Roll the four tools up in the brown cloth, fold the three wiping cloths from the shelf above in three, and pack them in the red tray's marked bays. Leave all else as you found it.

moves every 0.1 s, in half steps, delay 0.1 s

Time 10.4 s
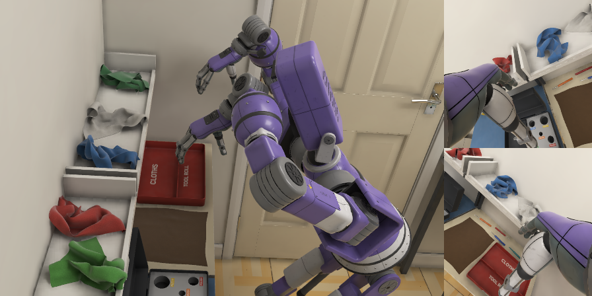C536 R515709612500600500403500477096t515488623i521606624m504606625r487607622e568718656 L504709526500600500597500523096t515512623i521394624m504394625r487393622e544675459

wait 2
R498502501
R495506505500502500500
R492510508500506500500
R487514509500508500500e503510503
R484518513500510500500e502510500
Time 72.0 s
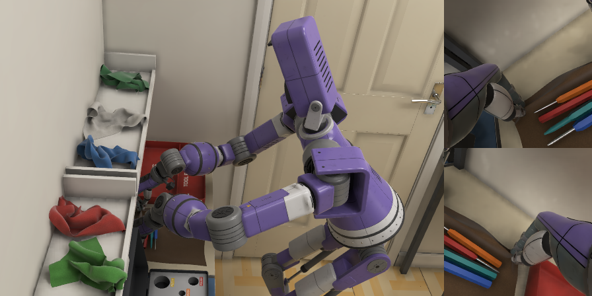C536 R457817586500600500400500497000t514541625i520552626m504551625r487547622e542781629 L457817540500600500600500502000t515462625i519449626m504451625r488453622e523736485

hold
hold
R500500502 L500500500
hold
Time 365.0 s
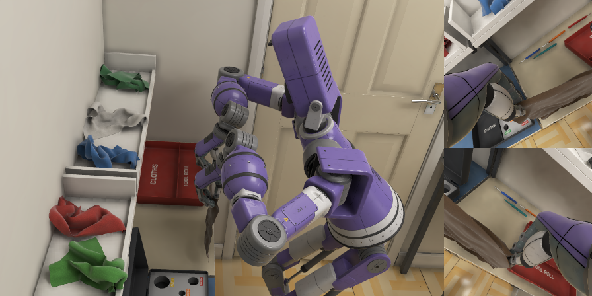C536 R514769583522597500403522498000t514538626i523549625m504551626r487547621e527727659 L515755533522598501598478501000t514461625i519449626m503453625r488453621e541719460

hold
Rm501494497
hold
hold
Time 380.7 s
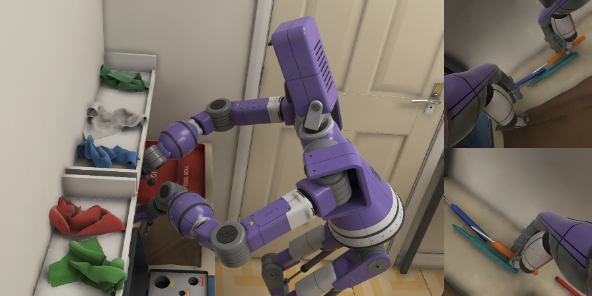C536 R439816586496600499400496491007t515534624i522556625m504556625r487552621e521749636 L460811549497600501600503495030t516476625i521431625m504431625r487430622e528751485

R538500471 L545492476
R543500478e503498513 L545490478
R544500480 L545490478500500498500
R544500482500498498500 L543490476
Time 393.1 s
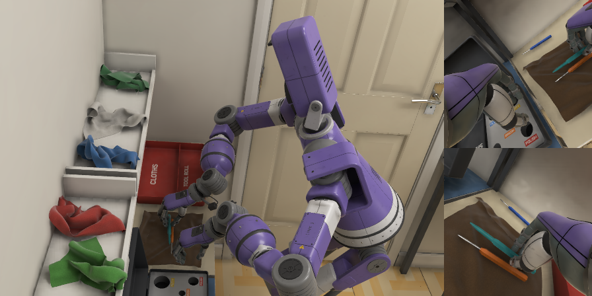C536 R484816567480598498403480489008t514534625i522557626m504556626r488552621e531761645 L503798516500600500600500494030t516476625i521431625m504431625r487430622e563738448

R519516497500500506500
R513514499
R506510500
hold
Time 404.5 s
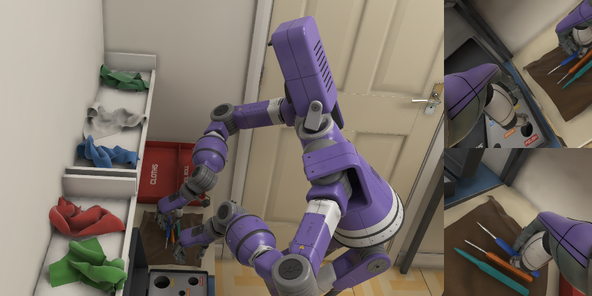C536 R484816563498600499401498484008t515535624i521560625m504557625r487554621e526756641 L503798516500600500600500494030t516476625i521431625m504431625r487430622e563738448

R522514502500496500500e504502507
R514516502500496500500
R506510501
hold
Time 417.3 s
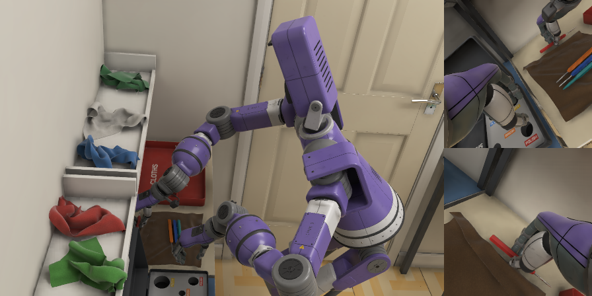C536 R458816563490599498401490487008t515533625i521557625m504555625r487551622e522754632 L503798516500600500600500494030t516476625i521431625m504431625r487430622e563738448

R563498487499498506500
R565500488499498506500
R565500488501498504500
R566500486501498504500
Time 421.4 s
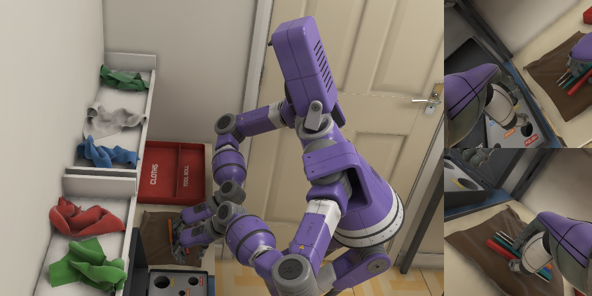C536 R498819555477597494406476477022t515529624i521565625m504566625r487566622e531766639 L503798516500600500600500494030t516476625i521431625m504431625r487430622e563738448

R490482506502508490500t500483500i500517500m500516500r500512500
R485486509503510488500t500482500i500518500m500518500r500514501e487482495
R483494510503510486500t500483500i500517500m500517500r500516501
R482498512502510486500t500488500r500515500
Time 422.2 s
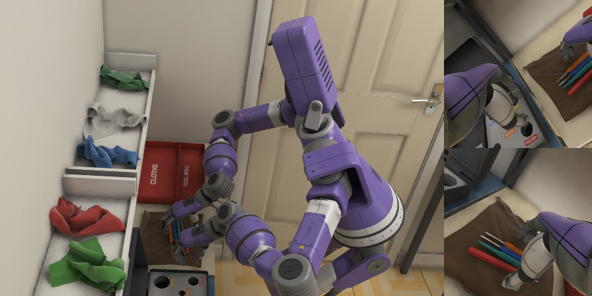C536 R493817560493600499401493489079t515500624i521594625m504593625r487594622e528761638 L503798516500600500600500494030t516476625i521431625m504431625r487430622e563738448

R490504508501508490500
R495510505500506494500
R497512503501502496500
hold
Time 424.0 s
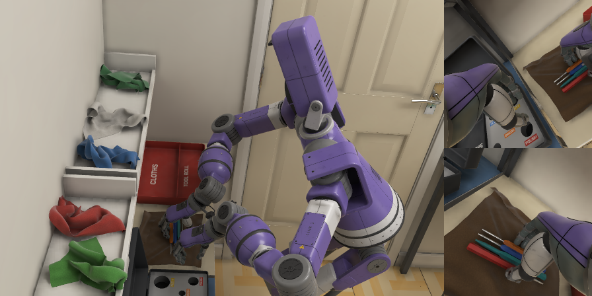C536 R490821559500600500400500498047t515514624i521575626m504577625r487574622e528763634 L503798516500600500600500494030t516476625i521431625m504431625r487430622e563738448

Rt500509499i500496499m500497499
Rm500497500
hold
hold
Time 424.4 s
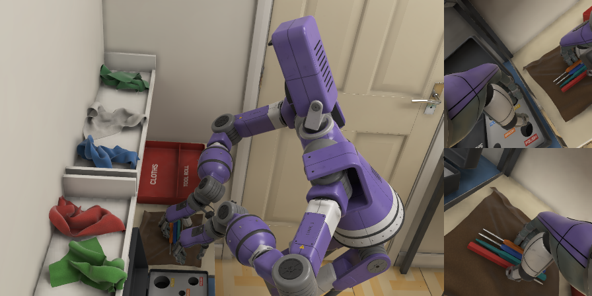C536 R490821559500600500400500498044t515516624i521574625m504575625r487574622e528763634 L503798516500600500600500494030t516476625i521431625m504431625r487430622e563738448

hold
hold
hold
hold
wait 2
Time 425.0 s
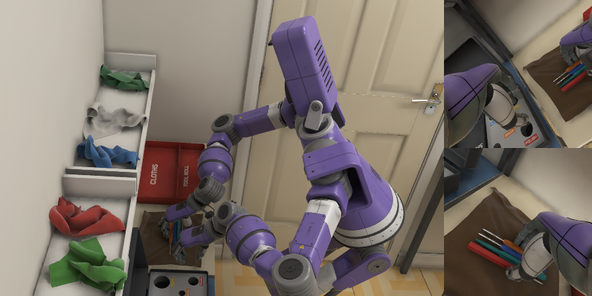C536 R490821559500600500400500498044t515516624i521574625m504575625r487574622e528763634 L503798516500600500600500494030t516476625i521431625m504431625r487430622e563738448

hold
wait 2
Rr500499499
hold
hold
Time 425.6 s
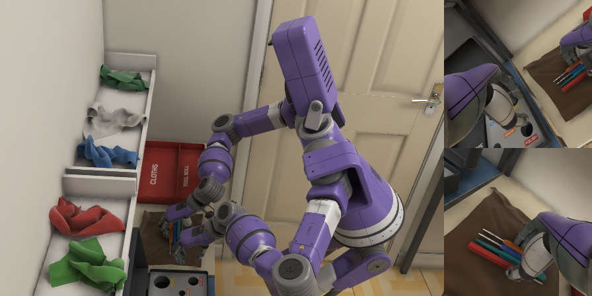C536 R490821559500600500400500498044t515516624i521574625m504575625r487573622e528763634 L503798516500600500600500494030t516476625i521431625m504431625r487430622e563738448

Rr501500500
R500500500r500501500
hold
Rr500499500
Ri499496500m500497499r500499500
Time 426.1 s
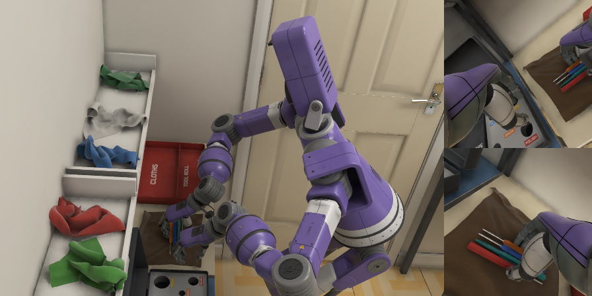C536 R489821559501600500400501498042t515517624i521574625m504575625r487574621e528763634 L503798516500600500600500494030t516476625i521431625m504431625r487430622e563738448

Rm500497499
hold
Ri500497500
Rt500502500i500499500m500499500
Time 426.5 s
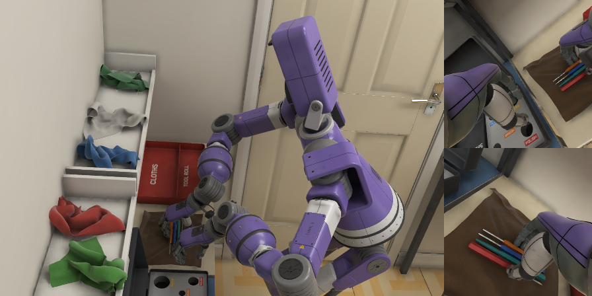C536 R489821559500600500400500498039t515519624i521572625m504574625r487573621e528763634 L503798516500600500600500494030t516476625i521431625m504431625r487430622e563738448

Rt500499500i500501500m500501500
Rr500501500
Rt500498500i500502500m500502500r500502500
Rt500498500i500503500m500503500r500503500
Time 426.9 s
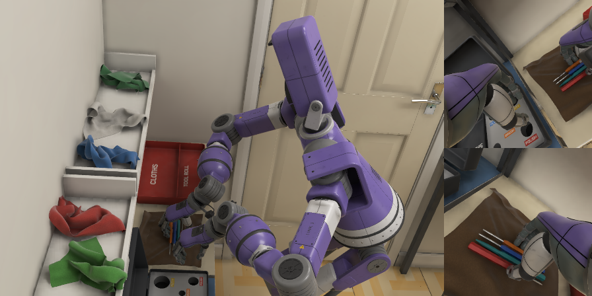C536 R489821559500600500400500498041t514517624i521573625m504574625r487573621e528763634 L503798516500600500600500494030t516476625i521431625m504431625r487430622e563738448

Rt500497500i500503500m500503500r500504500
Ri500503500
hold
Rm500501500
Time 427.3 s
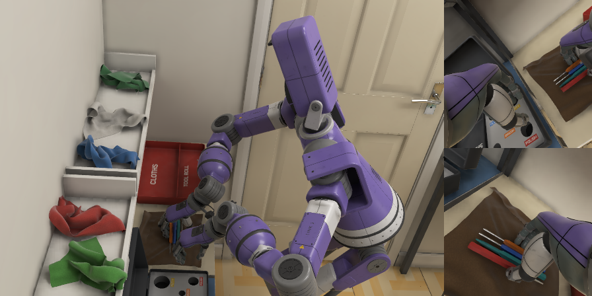C536 R490821559501600500400501498048t514514624i521577625m504578625r487577621e528763634 L503798516500600500600500494030t516476625i521431625m504431625r487430622e563738448

hold
R500498500i500499500
R504496501500500502500t501501500i500501500r500502500
R504490501m500501500
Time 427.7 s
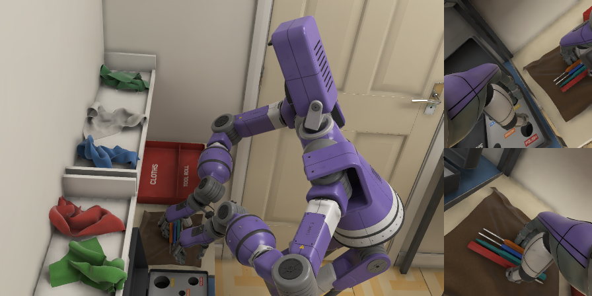C536 R490821559501600500400501498049t514514624i521577625m504578625r487578621e528763634 L503798516500600500600500494030t516476625i521431625m504431625r487430622e563738448

R504488501i500502500
R502484500502500500500
R502484500
R502488500
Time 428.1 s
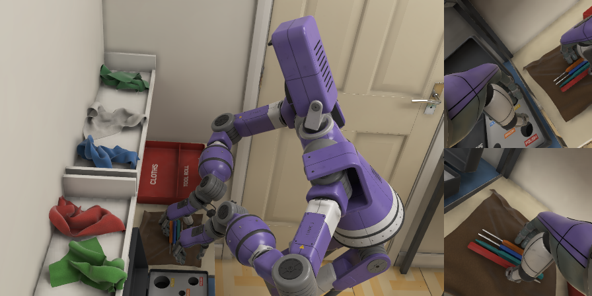C536 R490819560500600500400500498049t515515624i521579625m504579625r487579621e528763635 L503798516500600500600500494030t516476625i521431625m504431625r487430622e563738448

hold
R500500500
hold
hold
R504500501t500505500i500494500m500494500r500494500
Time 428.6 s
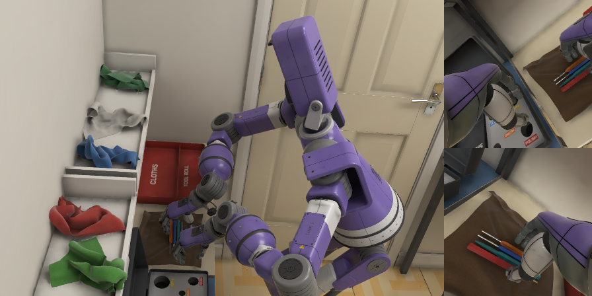C536 R490817560500600500400500498049t515515624i521579625m504579625r487579621e528762635 L503798516500600500600500494030t516476625i521431625m504431625r487430622e563738448

R510500501i500490500m500490500r500490500
R518498501t500505500i500495500m500494500r500495500
R527498501t500504500i500495500m500496500r500495500
R533498500m500498500
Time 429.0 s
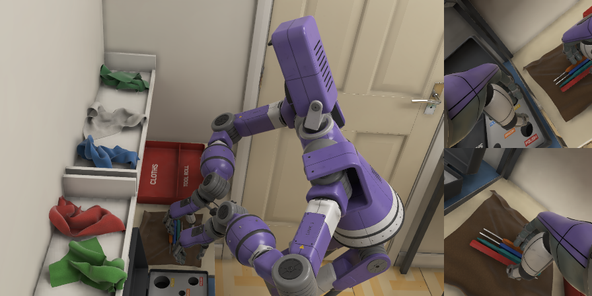C536 R493817560499600500400499498037t515520624i521572625m504571625r487572621e528763635 L503798516500600500600500494030t516476625i521431625m504431625r487430622e563738448

R539500500t500503500e505504505
R541500500499498498500t500503500e505504505
R541502500t500502500i500499500e505508503
R533510500t500506499i500496499m500498500e508512500
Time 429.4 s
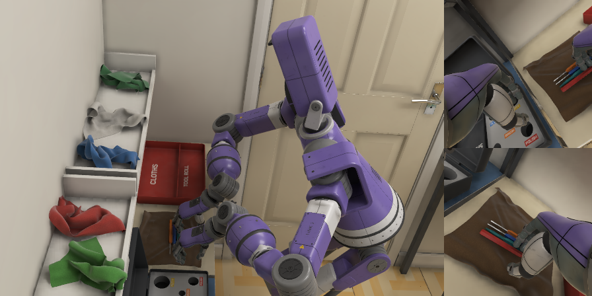C536 R501817560500600500400500497031t515523624i521569625m504569625r487570621e529764636 L503798516500600500600500494030t516476625i521431625m504431625r487430622e563738448

R521516499t499500500i501500500m501500500e507510498
R510518501t500504500i500498500m500499500
R504518499t500499501i500502501m500500501
R502512500
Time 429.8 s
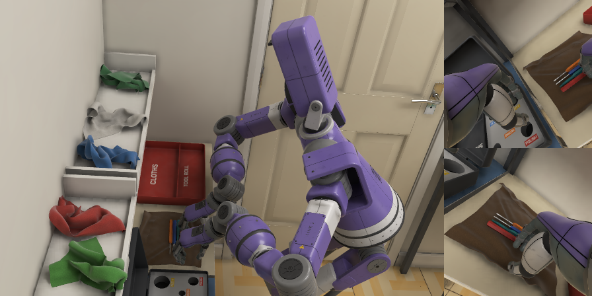C536 R505820560500600500400500497027t515526624i521567625m504569625r487570621e531766636 L503798516500600500600500494030t516476625i521431625m504431625r487430622e563738448

R500506500
hold
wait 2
R500502500501502504500
R502508500500502508500
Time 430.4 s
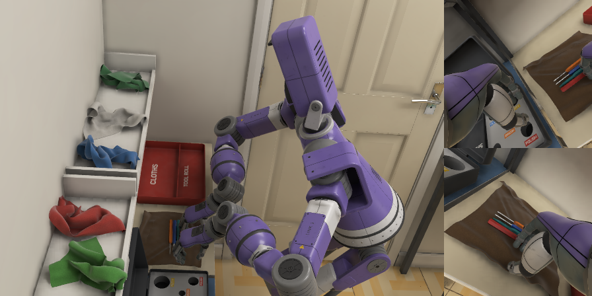C536 R505821560500600500400500497029t515525625i521569626m504569626r487570621e531766636 L503798516500600500600500494030t516476625i521431625m504431625r487430622e563738448

R502510499
R502508500501500504500
R500508500
hold
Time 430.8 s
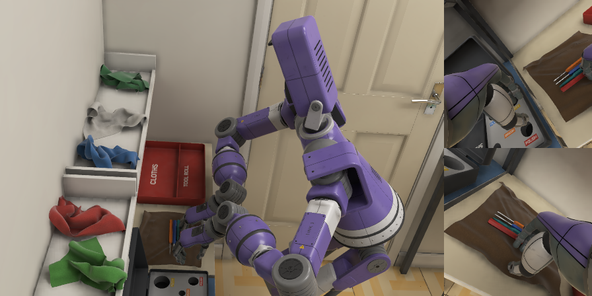C536 R505822560496600500400496498029t515525625i521569626m504569626r487570621e532768636 L503798516500600500600500494030t516476625i521431625m504431625r487430622e563738448

R500506502
hold
R500506502500500500500
R500504500
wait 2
Rt501504500i500496500m500495500r500497500
R498506501t501505500i500494500m500494500r500496500
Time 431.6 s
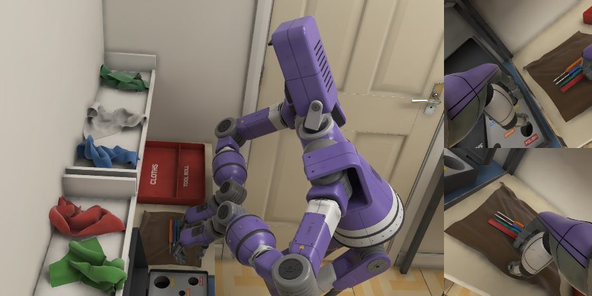C536 R505822560496600500400496498029t515525624i521569626m504568626r487570621e532768636 L503798516500600500600500494030t516476625i521431625m504431625r487430622e563738448

Rt500506500i500494500m500494500r500495500
R496504501t500505500i500494500m500494500r500496500
R494504500t500505500i500494500m500494500r500496500
R494506500t500505500i500494500m500493500r500495500
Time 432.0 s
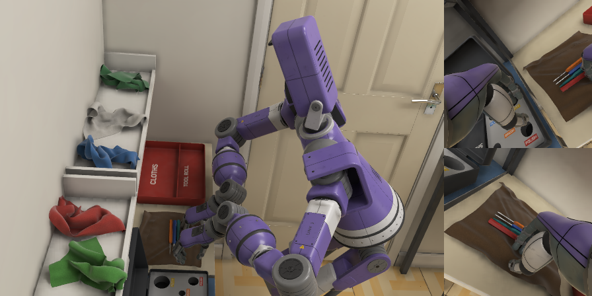C536 R505822560496600500400496498018t515529625i521562626m504562626r487565621e532768636 L503798516500600500600500494030t516476625i521431625m504431625r487430622e563738448

R496506501t500505500i500493500m500493500
R496504501t500505499i500493499m500493499r500495500
R493504502t501506500i500493499m500493499r500495500
R494504500i500494499m500494499r500495500
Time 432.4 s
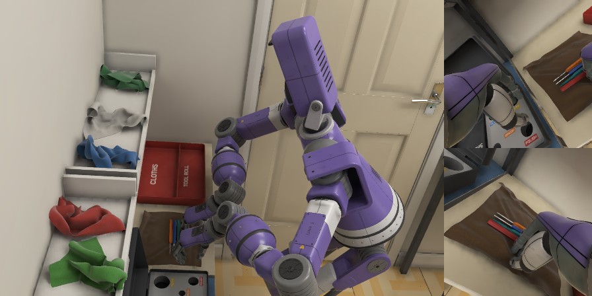C536 R504822559496600500400496498004t514534625i521554626m504553626r487559621e532767636 L503798516500600500600500494030t516476625i521431625m504431625r487430622e563738448

R496504501t500504500i500495499m500495500r500495500
R496506501t500506500i500495499r500495500
R494506500r500495500
Rt501510497i499495498m501497498r500494500
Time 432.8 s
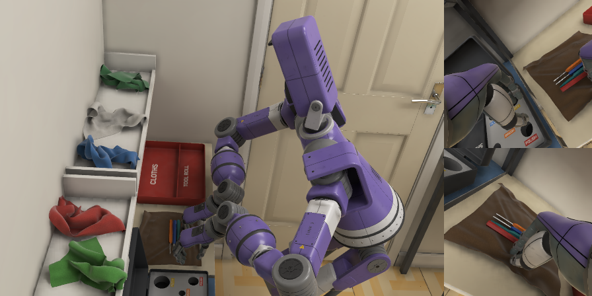C536 R503822559496600500400496498000t514536625i521550625m504548626r487553622e531767636 L503798516500600500600500494030t516476625i521431625m504431625r487430622e563738448

R496506501t502517494i499491496m501495497
Rt503522491i498488495m501493496
Rt503521492
hold
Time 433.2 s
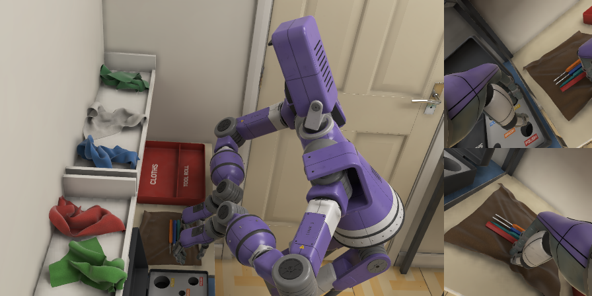C536 R502822559496600500400496498000t514538625i522549625m504548626r487547622e531767636 L503798516500600500600500494030t516476625i521431625m504431625r487430622e563738448

hold
hold
R500506502
hold
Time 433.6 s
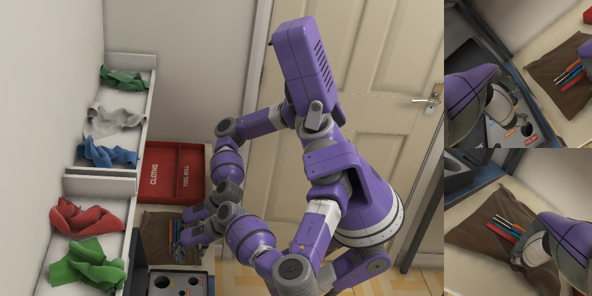C536 R502822559496600500400496498000t514538625i520549625m504548626r487547622e531767636 L503798516500600500600500494030t516476625i521431625m504431625r487430622e563738448

hold
hold
R500498502
R497496503
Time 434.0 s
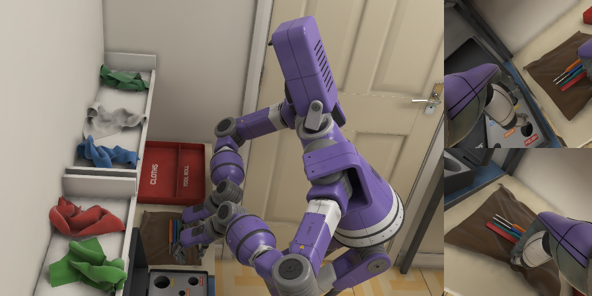C536 R502822559496600500400496498000t514538625i520549625m504548626r487547622e531767636 L503798516500600500600500494030t516476625i521431625m504431625r487430622e563738448

R498488501501500502500
R496482501501500504500
R490482499499500506500
R484486500499500506500
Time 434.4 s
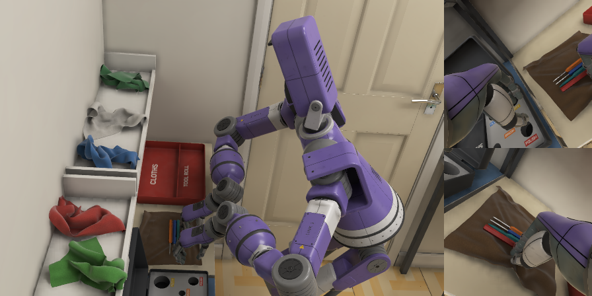C536 R501819560494600500400494498000t514538625i520549625m504548626r487547622e531767636 L503798516500600500600500494030t516476625i521431625m504431625r487430622e563738448

R484490500500500506500
R486492498
R490494499501500504500
R492494500
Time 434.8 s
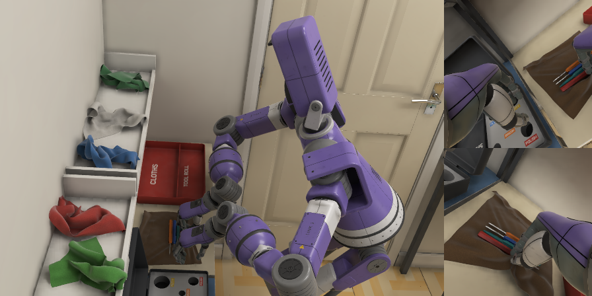C536 R498817560491600500400491498000t514538625i520549625m504548626r487547622e530766636 L503798516500600500600500494030t516476625i521431625m504431625r487430622e563738448

R496498501500500502500
hold
hold
hold
R506502500
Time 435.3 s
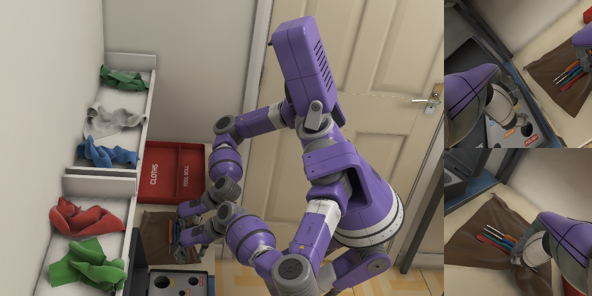C536 R497817560490599500401490498000t514538625i520549625m504548626r487547622e530765636 L503798516500600500600500494030t516476625i521431625m504431625r487430622e563738448

R515504500500500498500
R523508500499500496500
R527510499500498494500e503504503
R527514501500498494500e504504501
